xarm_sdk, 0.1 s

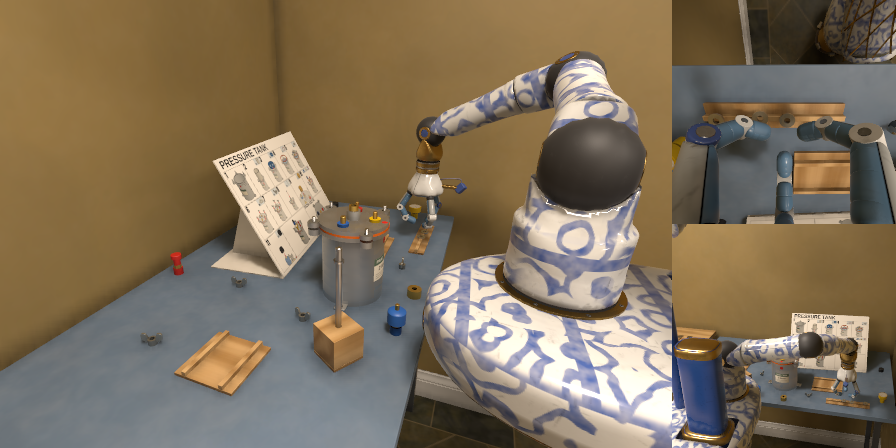R 293 -469 50, 1 0 -100, 53 85 0, 32, tips 0 -24 133, 21 12 132, -20 12 132. Base. Camera 201 533 453, 30 -88 -38, -95 -32 0
arm.set_servo_cartesian([293.1, -468.8, 50.5, 179.8, 0.7, 147.7])
arm.set_gripper_position(191)
arm.move_thumb(0.0, -24.2, 132.8)
arm.move_index(20.9, 12.0, 132.3)
arm.move_middle(-20.2, 12.3, 132.4)
base.move(0.0, 0.0, 0.0)

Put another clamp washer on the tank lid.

arm.set_servo_cartesian([293.2, -467.4, 38.2, 179.3, 0.8, 147.7])
arm.set_gripper_position(195)
arm.move_thumb(0.0, -24.4, 132.8)
arm.move_index(21.0, 12.0, 132.3)
arm.move_middle(-20.3, 12.4, 132.3)
base.move(0.1, 0.2, 0.0)
